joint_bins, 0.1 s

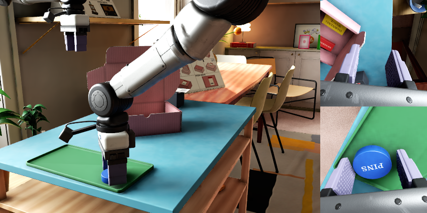R joints -43 37 -51 107 -17 -56 128, -76 -204 21, 0 0 -100, 86 51 0, 69. L joints 63 25 -103 129 56 -88 76, 276 47 277, 0 0 -100, 53 85 0, 45. Torso joints 553. Base. Camera -698 -441 341, 95 20 -25, 20 -98 0

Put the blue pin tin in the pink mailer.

128 128 128 128 128 128 128 176 128 128 128 128 128 128 128 122 128 128 128 128
